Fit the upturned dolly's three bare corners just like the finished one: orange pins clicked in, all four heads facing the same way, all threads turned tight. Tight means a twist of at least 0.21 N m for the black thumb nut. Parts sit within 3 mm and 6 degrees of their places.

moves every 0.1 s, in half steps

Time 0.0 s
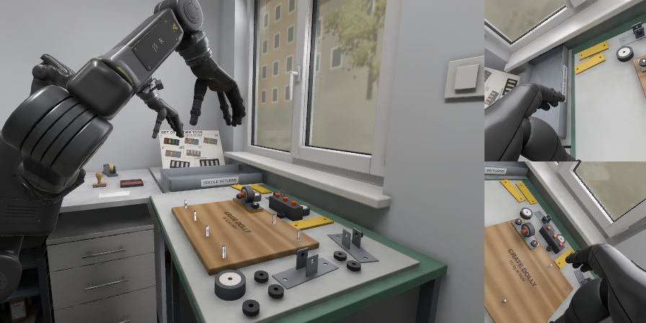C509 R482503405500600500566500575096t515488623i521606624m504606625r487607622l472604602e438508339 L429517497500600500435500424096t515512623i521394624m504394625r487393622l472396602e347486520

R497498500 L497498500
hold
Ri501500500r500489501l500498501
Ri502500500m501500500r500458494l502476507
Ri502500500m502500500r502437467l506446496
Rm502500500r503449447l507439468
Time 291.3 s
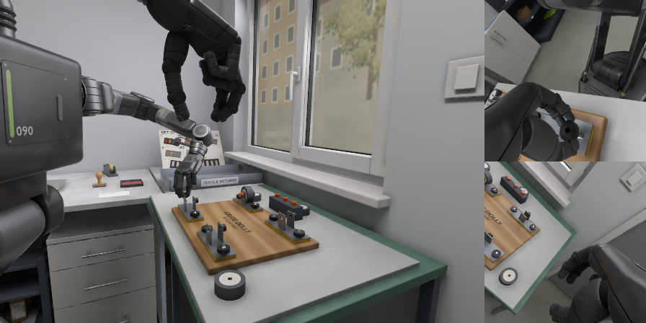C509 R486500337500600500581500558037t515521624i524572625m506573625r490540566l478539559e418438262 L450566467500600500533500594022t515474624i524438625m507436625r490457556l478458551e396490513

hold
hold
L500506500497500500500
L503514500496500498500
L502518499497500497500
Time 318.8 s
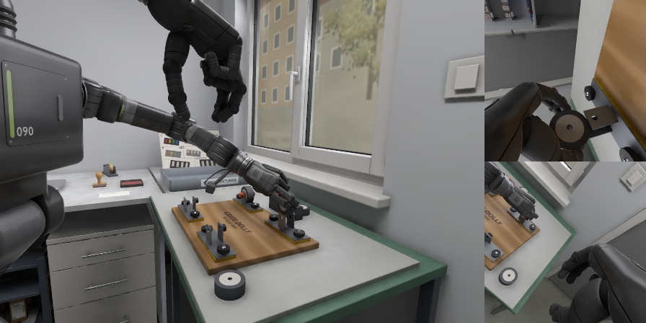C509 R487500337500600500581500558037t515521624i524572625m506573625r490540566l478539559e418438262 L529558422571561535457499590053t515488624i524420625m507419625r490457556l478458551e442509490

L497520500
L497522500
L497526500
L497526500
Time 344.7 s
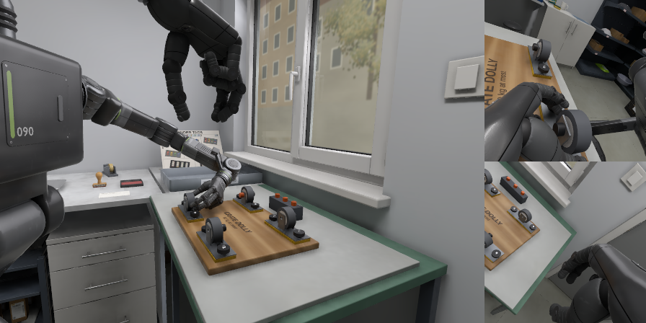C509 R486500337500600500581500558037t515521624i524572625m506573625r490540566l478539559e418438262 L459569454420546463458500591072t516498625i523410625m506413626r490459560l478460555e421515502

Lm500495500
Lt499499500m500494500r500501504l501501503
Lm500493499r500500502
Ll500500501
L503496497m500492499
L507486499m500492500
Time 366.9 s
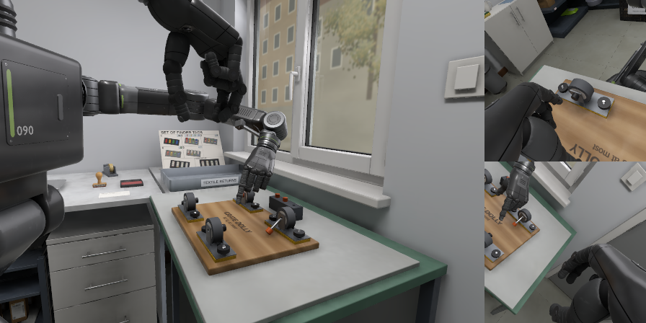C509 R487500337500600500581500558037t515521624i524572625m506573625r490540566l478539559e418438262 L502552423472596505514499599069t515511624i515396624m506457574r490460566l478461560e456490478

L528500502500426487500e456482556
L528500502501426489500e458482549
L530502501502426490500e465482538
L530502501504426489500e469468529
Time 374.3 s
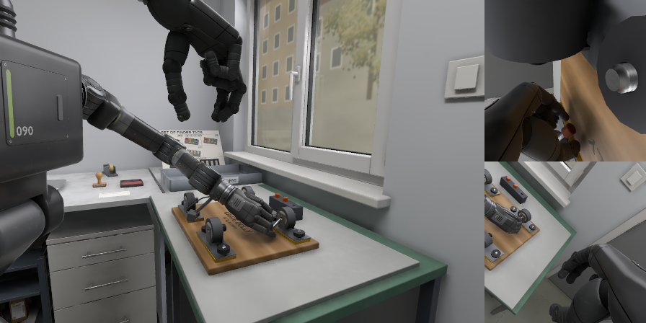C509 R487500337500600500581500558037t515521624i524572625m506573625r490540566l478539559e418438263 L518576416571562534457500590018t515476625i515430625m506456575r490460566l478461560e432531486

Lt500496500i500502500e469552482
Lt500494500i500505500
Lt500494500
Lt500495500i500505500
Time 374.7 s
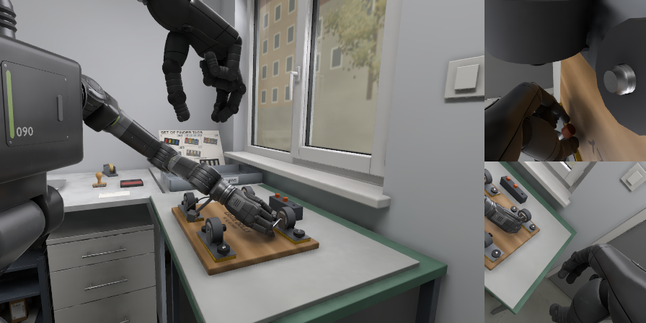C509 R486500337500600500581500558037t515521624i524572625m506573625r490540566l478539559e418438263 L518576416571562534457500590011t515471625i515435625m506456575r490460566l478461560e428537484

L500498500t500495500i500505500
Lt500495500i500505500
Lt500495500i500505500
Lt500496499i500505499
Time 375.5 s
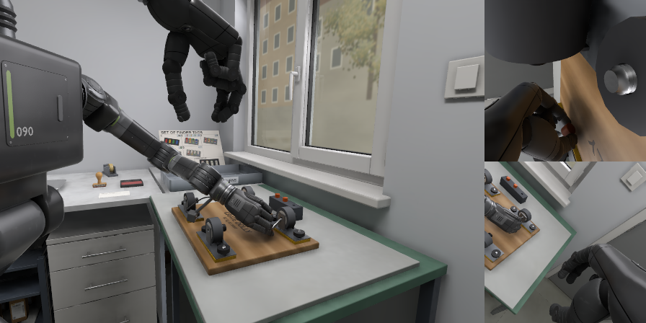C509 R486500337500600500581500558037t515521624i524572625m506573625r490540566l478539559e418438263 L518576416571562534457500590003t515466624i515440625m506456572r490460563l479461557e428537484

Lm500500497r500500497
Lm500500497r500500497l500500498
Lm500500497r500500497l500500498
hold
Lm500500497r500499497l500499498
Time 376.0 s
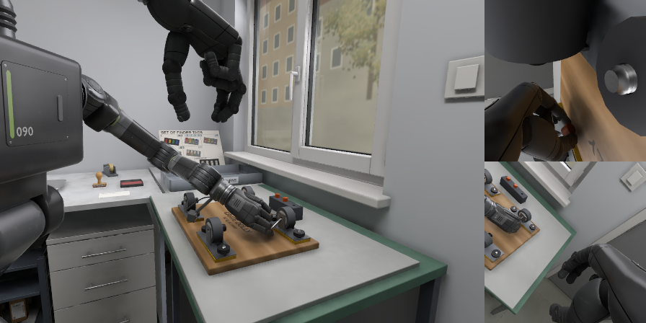C509 R486500337500600500581500558037t515521624i524572625m506573625r490540566l478539559e418438263 L518576416571562534457500590004t515466624i516440625m506456567r490460559l479461554e428537484

L493494498
L488490495m500500497l500499498
L488486495497500508500
L490484495492498518500m500499497r500499499l500499499
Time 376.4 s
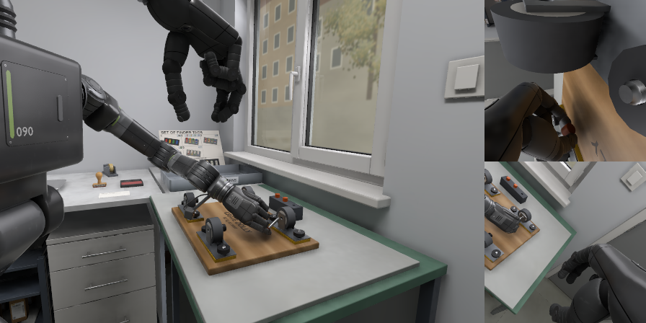C509 R486500337500600500581500558037t515521624i524572625m506573625r490540566l478539559e418438263 L516574415569565533457500590004t515466624i516440625m506456564r490459557l478459552e428536485

L496478498483498533500
L497474500476500549500
L501470502472500559500r499499499l500499499
L500470500468500561500
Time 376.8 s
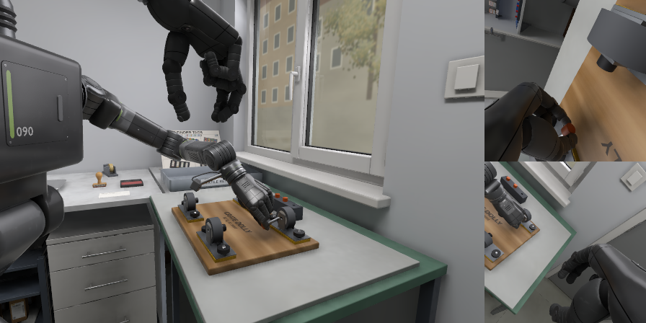C509 R487500337500600500581500558037t515521624i524572625m506573625r490540566l478539559e418438263 L514570415541589520457499590004t515466624i516440625m506455562r490458556l478458551e435527487

L499474498473500552500
L499478498479500537500
L499488498487500522500
hold
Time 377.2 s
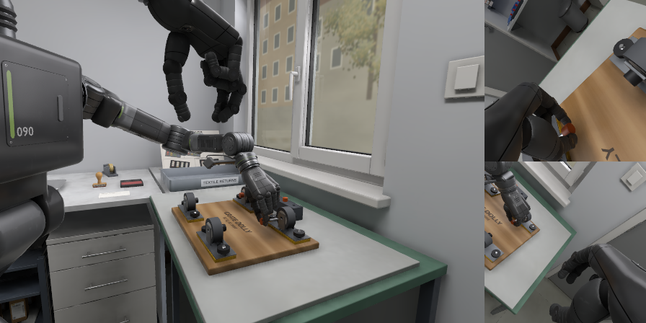C509 R487500337500600500581500558037t515521624i524572625m506573625r490540566l478539559e418438263 L514567414519598509457500590004t515466624i516440625m506455562r489458556l478458551e440521486

hold
hold
L498496501502500499500t504471487i505527487r500499500
L500496503503500497500t504467484i506531484
L504496505t504466484
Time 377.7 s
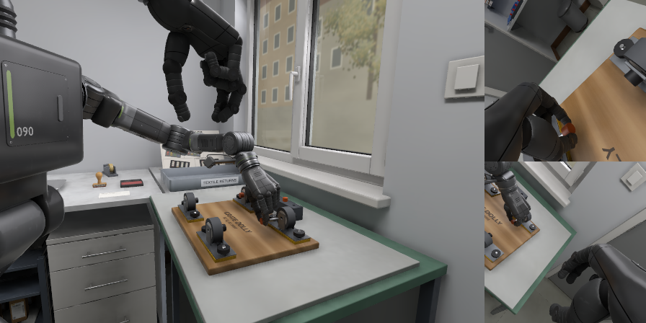C509 R487500337500600500581500558037t515521624i524572625m506573625r490540566l478539559e418438263 L514567414520598510457500590004t515466624i516440625m506455562r490457556l478458551e440521486

L508498506i506532484
L511498506
L511496506
L511496506
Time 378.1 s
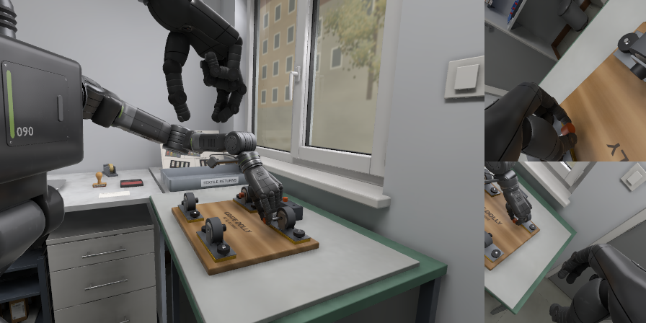C509 R487500337500600500581500558037t515521624i524572625m506573625r490540566l478539559e418438263 L516567415520598510457500590003t515466624i516440625m506455562r490457556l478458551e441521485

L510498505499500498500
L505498506489500494500
L501500507480500489500
L499500508474500485500
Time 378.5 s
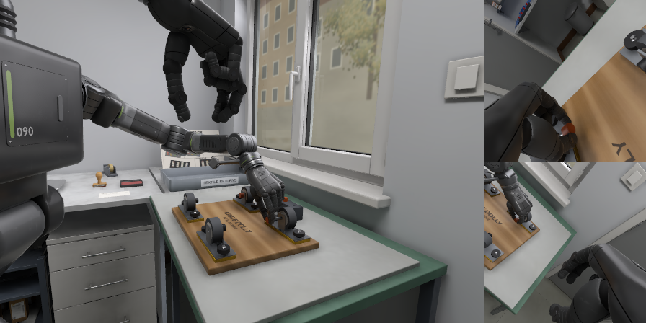C509 R487500337500600500581500558037t515521624i524572625m506573625r490540566l478539559e418438263 L518567416523597503457508590003t515466624i516440625m506455562r490457556l478458551e439522487

L501498507477500488500
L504498502510500505500
L509498495542500522500
L512494490553500525500
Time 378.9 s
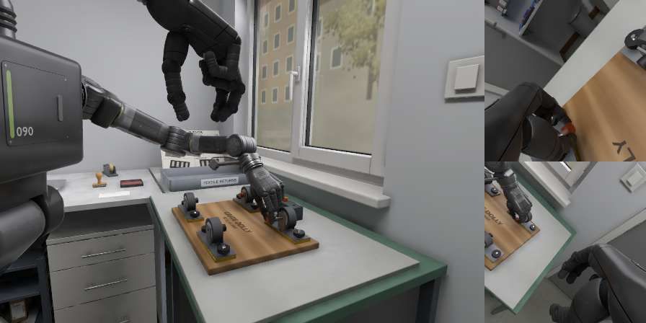C509 R486500337500600500581500558037t515521624i524572625m506573625r490540566l478539559e418438263 L519567417521597507457503590003t515466624i516440625m506455562r490457556l478458551e441522485

L508496493540500519500
L501496502504500502500
L498498510473500487500
L496498514465500480500
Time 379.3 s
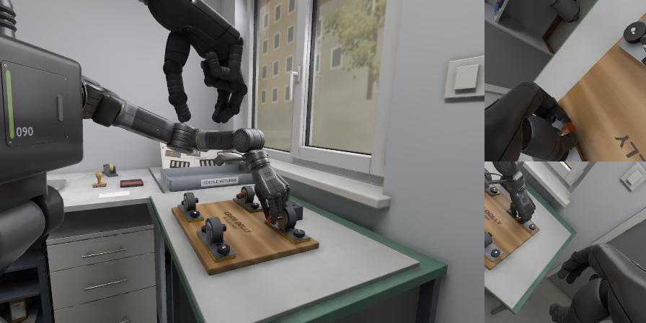C509 R487500337500600500581500558037t515521624i524572625m506573625r490540566l478539559e418438263 L519567417518597514457494590004t516466624i516440625m506455562r490457556l478458551e444520483

L498498510471500485500
L503498503493500495500
L506498498512500505500
L506496498514500507500t505467484
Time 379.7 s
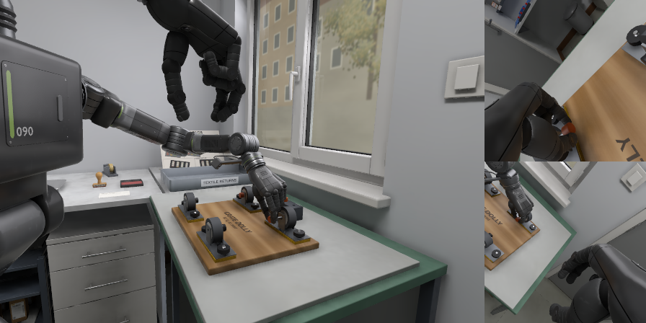C509 R486500337500600500581500558037t515521624i524572625m506573625r490540566l478539559e418438263 L519567417522597507457503590003t515466624i516440625m506455562r490457556l478458551e441522485

hold
hold
hold
L498498501
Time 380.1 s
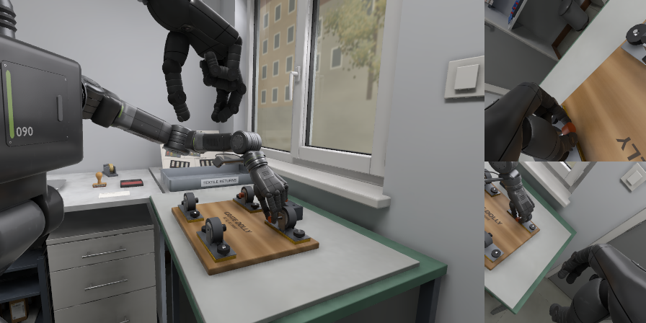C509 R486500337500600500581500558037t515521624i524572625m506573625r490540566l478539559e418438263 L520567417520597510457500590003t516465624i516440625m506455562r490457556l478458551e442521484

L497498500
L494500500
hold
L494498500
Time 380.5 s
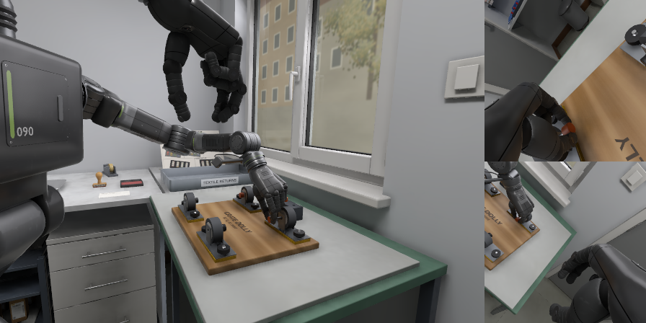C509 R487500337500600500581500558037t515521624i524572625m506573625r490540566l478539559e418438263 L519567417520597510457500590003t515465624i516440625m506455562r490457556l478458551e442521484

hold
hold
hold
L500498500
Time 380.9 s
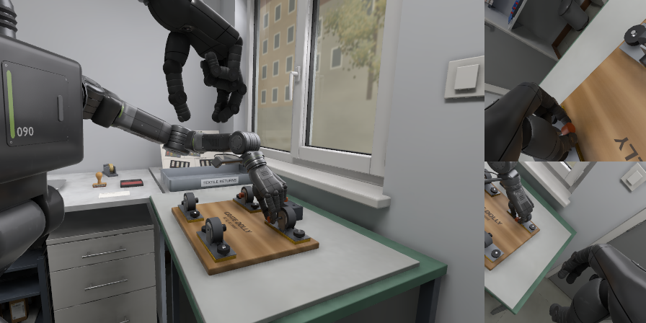C509 R487500337500600500581500558037t515521624i524572625m506573625r490540566l478539559e418438263 L519567417520597510457500590003t515465624i516440625m506455562r490457556l478458551e442521484

L501498502
L504496502
hold
hold
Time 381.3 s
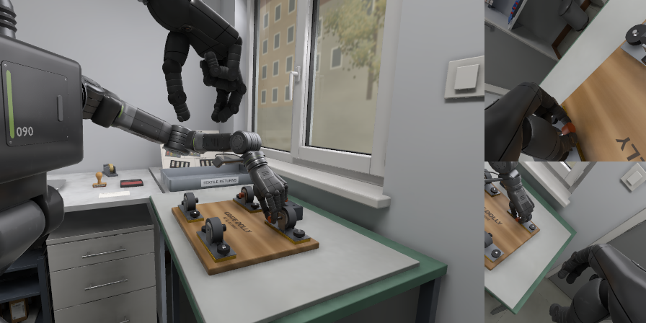C509 R486500337500600500581500558037t515521624i524572625m506573625r490540566l478539559e418438263 L520567417520597510457500590003t516465624i516440625m506455562r490457556l478458551e442521484

hold
hold
Lt502482494i503518494
Lt499500500i500501500
Lt500501500i500499500
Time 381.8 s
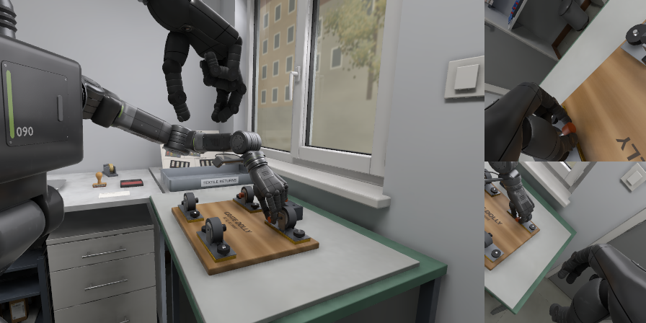C509 R486500337500600500581500558037t515521624i524572625m506573625r490540566l478539559e418438263 L520567417520597510457500590006t516467624i516439626m506455562r490457556l478458551e442521484

Lt500501500i499499500
Lt500501499i500499499
Lt500502499i500498499
Lt499509499i499492499m500501504r500501504l501502503
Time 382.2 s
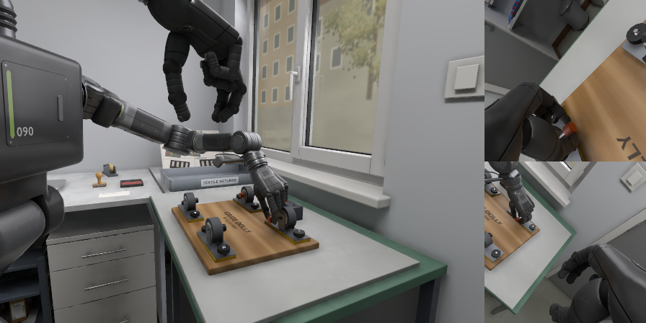C509 R487500337500600500581500558037t515521624i524572625m506573625r490540566l478539559e418438263 L520567417520597510457500590009t516469624i516436625m506455562r490457556l478458551e442521484

Lt499511500i499490500l500501503
Lt499508501i499494501m500500506r500502507l501503504
Lt500503501m500500506l501501505
Li500501500m500500506r500499503l500500503
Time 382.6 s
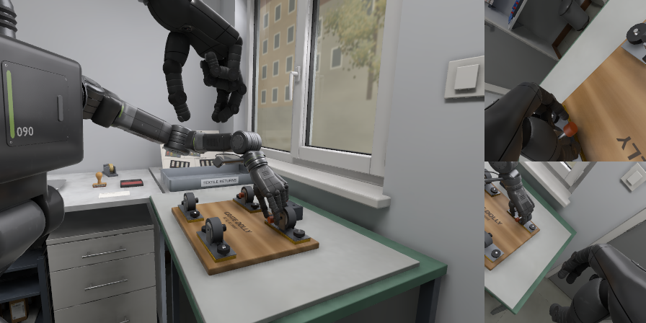C509 R487500337500600500581500558037t515521624i524572625m506573625r490540566l478539559e418438263 L520567417520597510457500590022t515478624i515428626m506456570r490459563l479461556e442521484

Lm500500502r500500502l500500503
Lm500500502r500500502
Lm500500502l501501502
hold
L497490500t500505500i500494500r500501501
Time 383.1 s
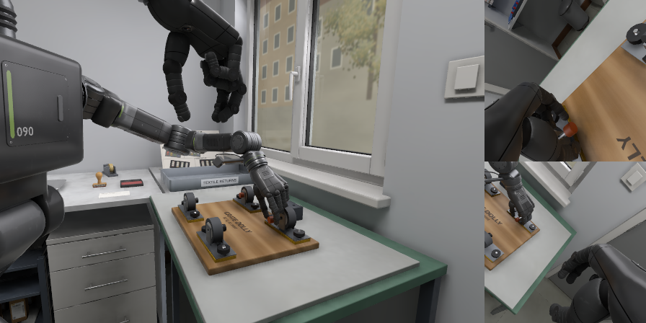C509 R487500337500600500581500558037t515521624i524572625m506573625r490540566l478539559e418438263 L520567417520597510457500590021t515478625i515429625m506456573r490459565l479461559e442521484

L497472500t500511500i500489500m500500501l500500501
L496454498500496500500t500516500i500484500
L495442497500492500500t500518500i500483500
L495446497500478503500t500518500i500483500
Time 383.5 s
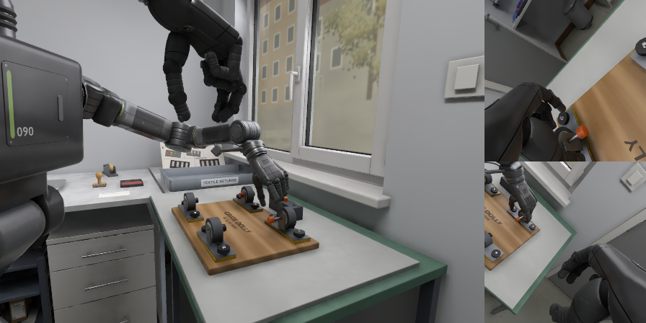C509 R487500337500600500581500558037t515521624i524572625m506573625r490540566l478539559e418438263 L519558417520597511453500588049t515496625i515410626m506456574r490460566l478461560e443519485

L497460500497456505500t500517499i500484499
L504474502495440507500
L510482502492436507500i500495499
L515488505491434505500
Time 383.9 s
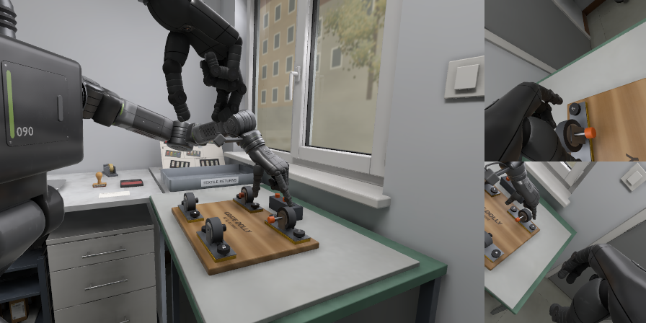C509 R487500337500600500581500558037t515521624i524572625m506573625r490540566l478539559e418438263 L520553417510599513422500562069t515510624i515396624m506456574r490460566l478461560e444518484

L518492508491428505500
L519494510491426505500
L520496511490426503500e522506470
L519498513490426501500e521506469
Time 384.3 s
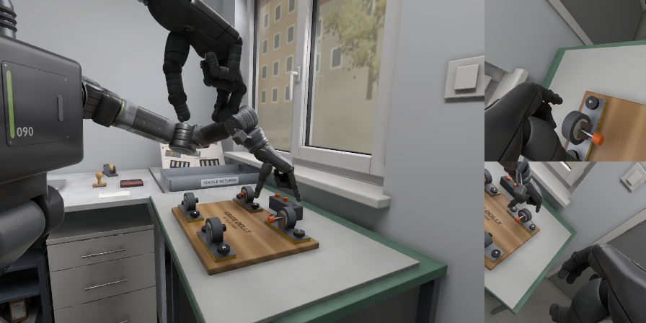C509 R487500337500600500581500558037t515521624i524572625m506573625r490540566l478539559e418438263 L524552419501600508401500514070t515510624i515396624m506456574r490460566l478461560e448520478

L518498511490428498500e522508465
L515498508490434498500e521510463
L512502508492444499500e518510466
L508508506493454498500e512510471
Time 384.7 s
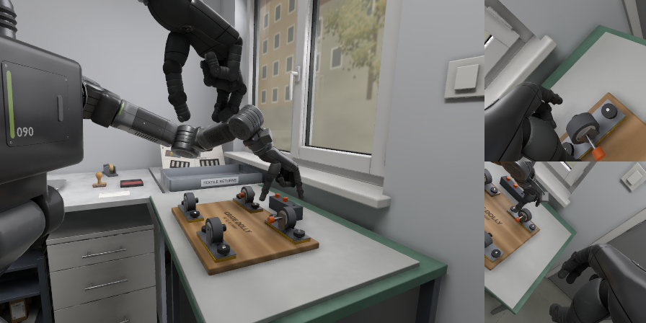C509 R487500337500600500581500558037t515521624i524572625m506573625r490540566l478539559e418438263 L528553421499600502405500470070t515510624i515396624m506456574r490460566l478461560e452521471

L501518504496464498500
L498528501499478498500
L496536501500490500500
L497534500
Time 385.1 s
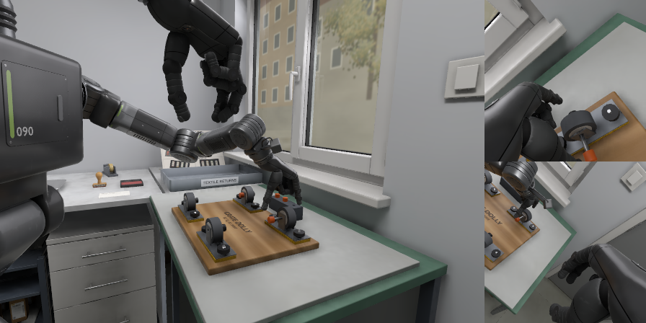C509 R487500337500600500581500558037t515521624i524572625m506573625r490540566l478539559e418438263 L528559421500600500410500456070t515510624i515396624m506456574r490460566l478461560e452525468

L498526501
L498520501
L497514500
L497512500
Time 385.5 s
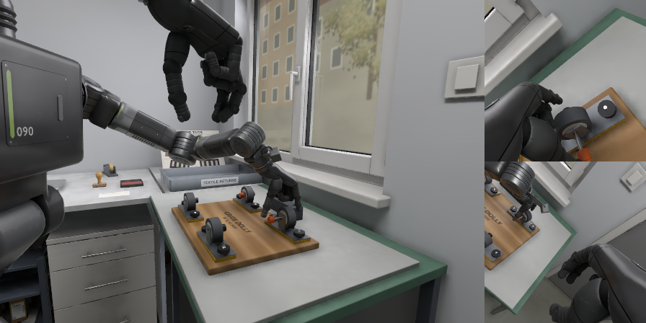C509 R487500337500600500581500558037t515521624i524572625m506573625r490540566l478539559e418438263 L528564421500600500410500457070t515510624i515396624m506456574r490460566l478461560e451527467

L498512501
L498508501
hold
hold
L498500501499500498500t500495501i500503501
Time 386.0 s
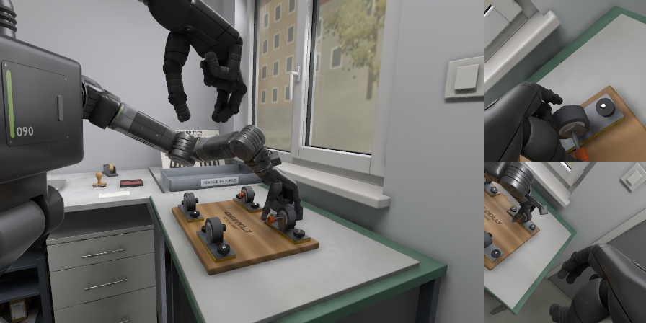C509 R487500337500600500581500558037t515521624i524572625m506573625r490540566l478539559e418438263 L528565421500600500410500457069t515510624i515396624m506456574r490460566l478461560e451528467

L501504502t500490501i500508501
L501504502t500487500i500512501
L498502501t500489500i500512500
Lt500503500i500511500
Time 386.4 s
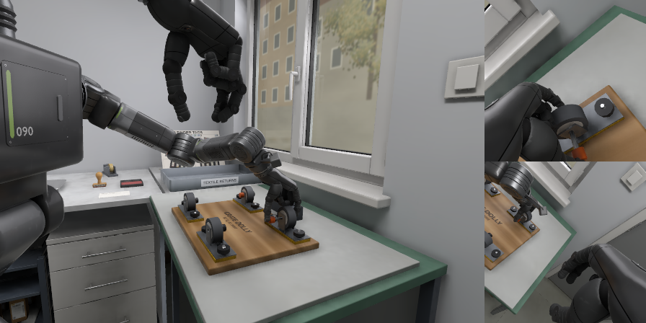C509 R487500337500600500581500558037t515521624i524572625m506573625r490540566l478539559e418438263 L528566421500600500410500457055t515501624i515407625m506456574r490460566l478461560e451528467

L500498503t500494501i500505501
Lt501475501i501521501m500500498r500500498l501499498
L500496500t503452495i503539496m500500497r500500497l501500497
L503498503t504441488i505553488m500500497r500500497l501500497
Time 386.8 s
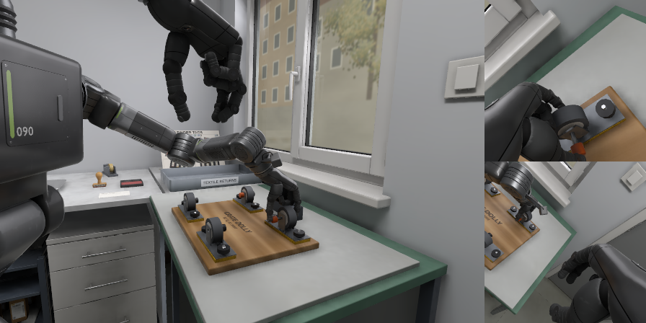C509 R487500337500600500581500558037t515521624i524572625m506573625r490540566l478539559e418438263 L529566421500600500410500457046t515494625i515411626m506456572r490460564l479461558e451528467

Lt504449487i505553486m500500497r500500497l501500497
L503498503t504450486i506553484m500500497r500500497
L500498503t505458482i509558475m500500497r500500497l500500498
L501498504m500500497r500500497l500500498
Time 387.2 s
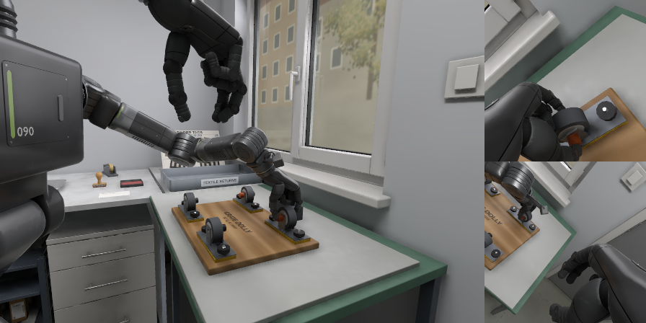C509 R487500337500600500581500558037t515521624i524572625m506573625r490540566l478539559e418438262 L530567422500600500410500457031t515481625i515416625m506456568r490460561l479461555e451528467

Li507553480m500500497l500500498
L504496505t503463487i506548485m500500497r500499497l500499498
L505496503t501470491i504541490m500500497l500499498
Lt501477494i503533494m500500497
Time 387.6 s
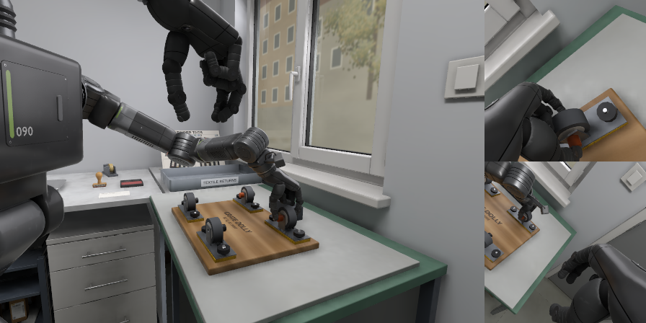C509 R487500337500600500581500558037t515521624i524572625m506573625r490540566l478539559e418438263 L530567422500600499410499457033t515484624i514418625m506456564r490459558l478460552e451528467

Lt501481497i503525497m500499498r500499499l500499499
Lt501484498i503519498r500499499l500499499
Lt501485498i502516498
Lt500488499i501512499
L498496501t500496500i500504500
L498494501t500501500i499500500
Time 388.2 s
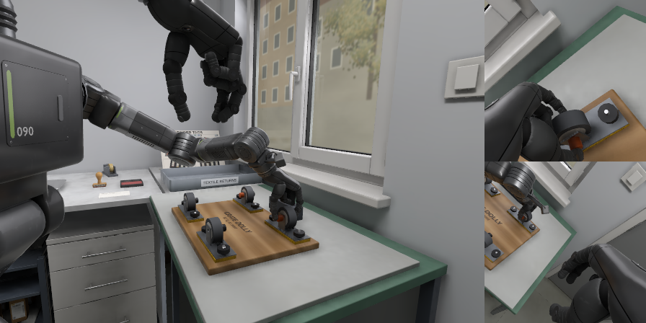C509 R487500337500600500581500558037t515521624i524572625m506573625r490540566l478539559e418438263 L531566422500600500410500457036t515488625i515419625m506455563r490459556l478459551e451528467

Li500499500l500500501
Lt500501500i500498500
Lt500502500i500498500
L497496500t500506500i500495500m500501502r500501502l500501501
L497486500t500510500i500491500m500501505r500502503l500500502
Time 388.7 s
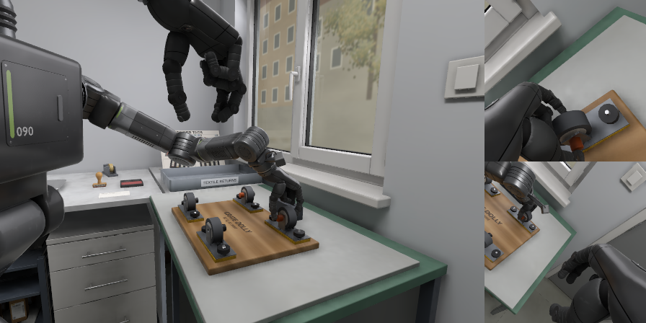C509 R487500337500600500581500558037t515521624i524572625m506573625r490540566l478539559e418438263 L531566422500600500410500457041t515491625i515415625m506455563r490459557l478459552e451527467

L498470501t500507500i500493500m500500506r500501506l501502503
L498452501i500498500m500500506r500500504l501502504
L497444500m500500506r500501503e511474506
L497446500t500499500m500501505r500500502
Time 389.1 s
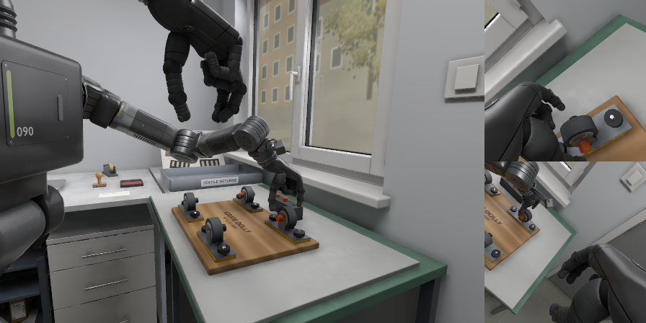C509 R487500337500600500581500558037t515521624i524572625m506573625r490540566l478539559e418438263 L531558422500600500410500457050t515498625i515410626m506456571r490460562l479461556e453524467

L498456501r500500502l500500502
L498476501r500500502
L498490501r500500502
Ll501500502
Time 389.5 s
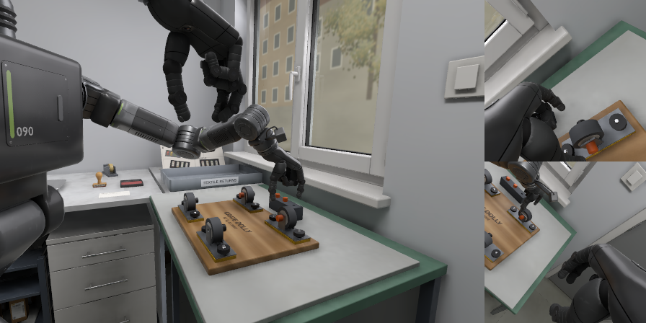C509 R487500337500600500581500558037t515521624i524572625m506573625r490540566l478539559e418438263 L531552422500600500410500457049t515497625i515410626m506457574r490460565l479461558e454522468

Lr500499501
B499500500
B491501500
B477504500
B462506500
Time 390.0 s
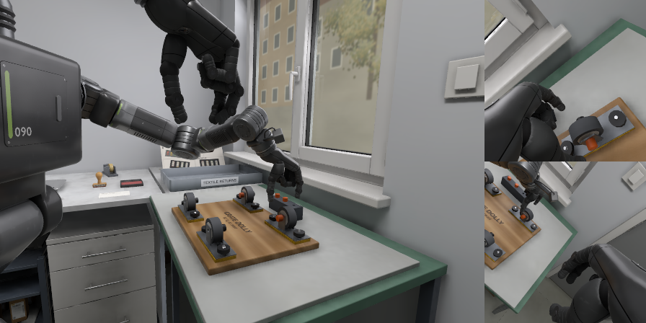C509 R484501337500600500581500558037t515521624i524572625m506573625r490540566l478539559e414438263 L528553423499600500410499457049t515497625i515410626m506457574r490460566l479461560e450522468

B451508500
L489492502 B445509500
B447508500
L506502500500500500500 B455507500
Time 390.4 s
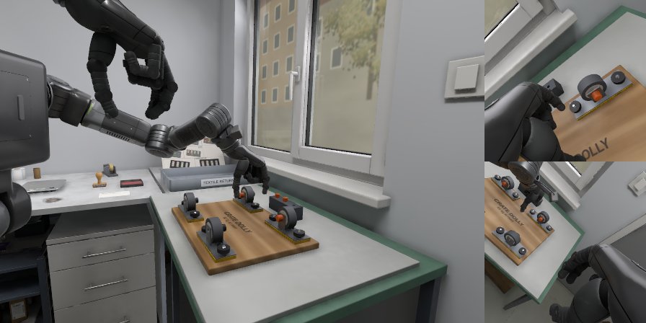C509 R459499341501600500581499558037t515521624i524572625m506573625r490540566l478539559e392438266 L503552426501600500410500457049t515497625i515410626m506457574r490460566l479461560e428522472

B469505500
B486502500
hold
hold
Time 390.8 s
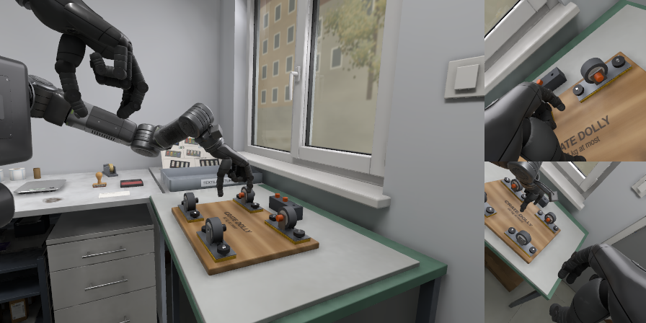C509 R452500342501600500581500558037t515521624i524572625m506573625r490540566l478539559e384438268 L496552428501600500410501456049t515497625i515410626m506457574r490460566l479461560e420522472

hold
hold
L491494502
hold
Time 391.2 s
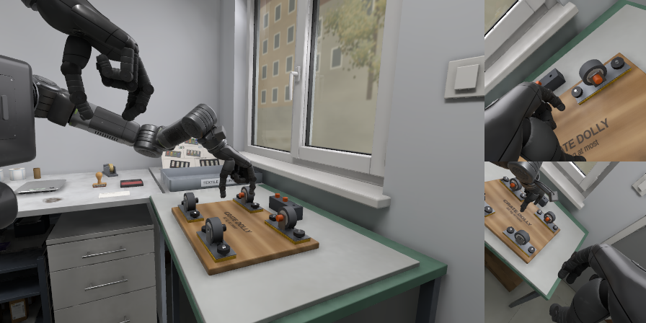C509 R453500342500600500581500558037t515521624i524572625m506573625r490540566l478539559e384438267 L497552427500600500410500457049t515497625i515410626m506457574r490460566l479461560e420522473

hold
hold
hold
hold
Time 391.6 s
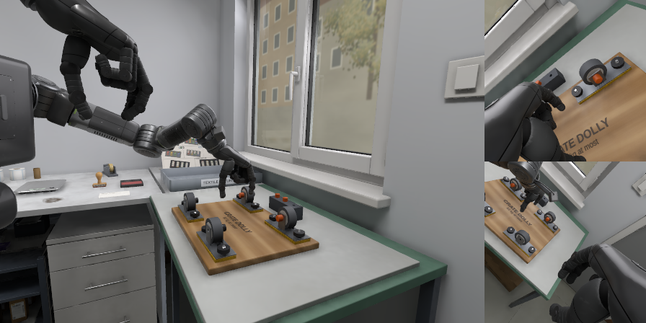C509 R453500342500600500581500558037t515521624i524572625m506573625r490540566l478539559e384438268 L497552427500600500410500457049t515497625i515410626m506457574r490460566l479461560e420522473

L510496515508510503500t500496500i500503500
L528498529517524507500t500491500i500509500
L545498546526538509500t500489500i500511500
L555500555535546510500t500490500i500511500
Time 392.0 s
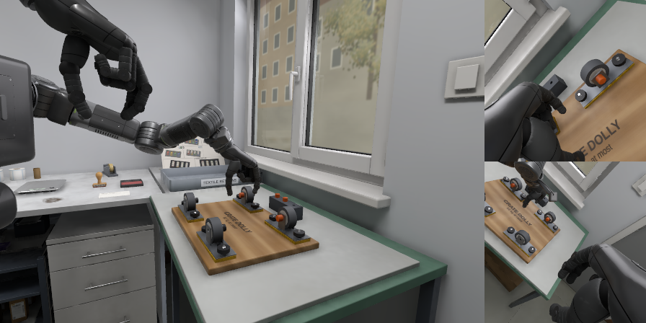C509 R452500342500600500581500558037t515521624i524572625m506573625r490540566l478539559e384438268 L502552433497599511404500471037t515489625i515418626m506457574r490460566l479461560e421518473

L563498564541552507500t500490500i500512500
L563498564542556503500t500491500i500505500
L562498568544558499500t500492500i500506500
L560500570543556495500t501491498i502514497m500500499r500500499l500500499
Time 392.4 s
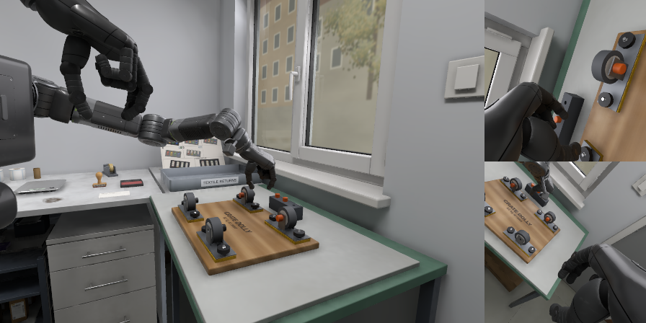C509 R453500342500600500581500558037t515521624i524572625m506573625r490540566l478539559e384438267 L516552447504591541400500510022t515478625i515427626m506457574r490460566l479461560e424512473

L560502570543556489500t500500499i500503500m500500501r499500500l500499500
L561504571542558485500t500494499i501507499m500499500
L557508569538556480500t499502501i499495501m500500501r500500501l500500501e491494523
L552512566534552478500
